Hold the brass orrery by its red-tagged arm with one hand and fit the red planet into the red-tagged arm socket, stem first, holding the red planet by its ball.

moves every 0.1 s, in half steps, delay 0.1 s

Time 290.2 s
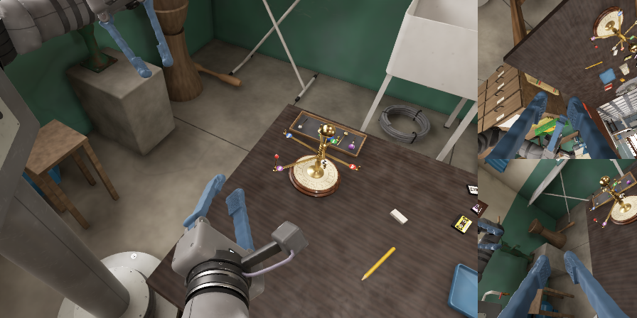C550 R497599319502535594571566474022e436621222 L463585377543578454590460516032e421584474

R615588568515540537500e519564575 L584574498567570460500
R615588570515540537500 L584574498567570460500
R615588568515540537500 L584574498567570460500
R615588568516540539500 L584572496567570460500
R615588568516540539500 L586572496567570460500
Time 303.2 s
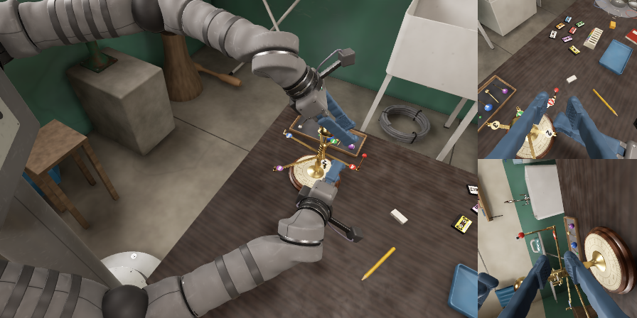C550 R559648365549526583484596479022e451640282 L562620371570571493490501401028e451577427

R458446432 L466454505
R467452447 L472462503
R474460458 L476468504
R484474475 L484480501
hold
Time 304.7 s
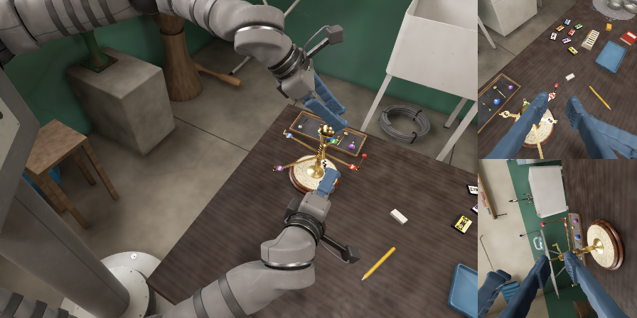C550 R551637352548526584484596479022e446643266 L555611372570571493490501401028e449569434

done
